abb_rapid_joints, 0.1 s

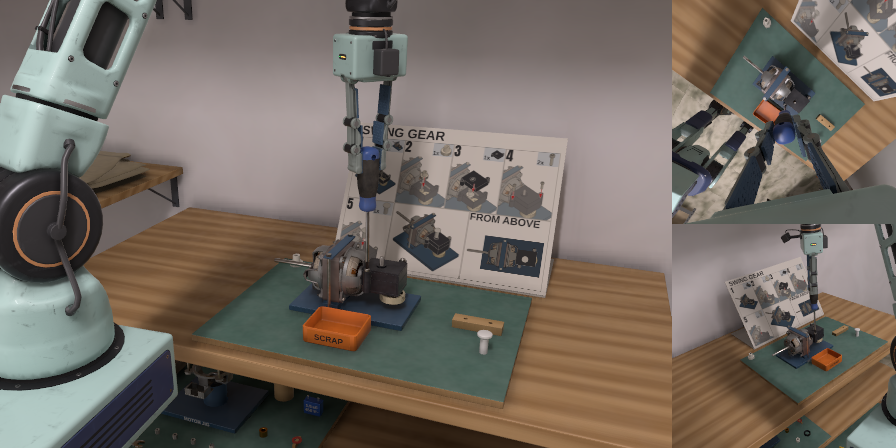R joints 24 24 1 83 0 73 -74, 507 -209 287, 0 1 -100, 77 -64 -1, 31. Torso joints 400. Base. Camera -453 -464 533, 90 29 -34, 30 -95 0
MoveAbsJ [24.3,24.4,0.6,82.9,0.1,73.1,-73.8], vmax, fine, tool0;
g_MoveTo 30.7;
Set_torso [399.8];
Set_base [0.0,0.0,0.0];

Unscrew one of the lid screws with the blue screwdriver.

MoveAbsJ [28.0,25.1,6.0,83.1,-2.6,73.0,-100.8], vmax, fine, tool0;
g_MoveTo 1.5;
Set_base [-0.1,0.0,0.0];
